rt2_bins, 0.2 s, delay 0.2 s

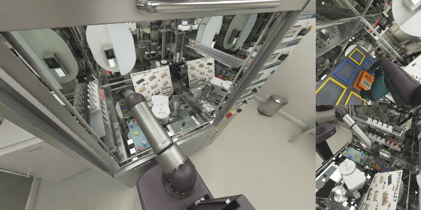R 800 58 45, -1 -8 -100, 100 1 -1, 36, tips 15 12 124, 15 81 125, 6 45 63, -10 43 56, -22 42 50. Base. Camera 18 120 784, 63 -29 -72, -42 -91 0

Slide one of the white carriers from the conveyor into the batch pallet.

0 103 141 151 144 125 130 152 128 128 128 128 128 128 128 128 129 128 128 129 128 127 129 128 128 128
